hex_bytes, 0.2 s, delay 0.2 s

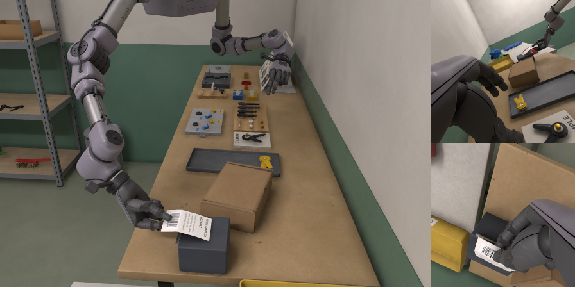R -113 546 695, 93 0 -36, 0 100 0, 0, tips 15 42 124, 21 53 125, 5 52 125, -11 40 63, -27 38 57. L 216 455 1387, -28 87 -41, 1 43 90, 65, tips 15 -7 124, 24 -87 126, 5 -87 125, -11 -40 66, -27 -38 60. Base. Camera 1468, 0 44 90, 100 0 0

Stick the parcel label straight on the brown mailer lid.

7067988847DB6677CDFE98008008008008008008008008007FF8017E98008007F3800800800800800800540800800800800800800800800800800800800800800800800800800
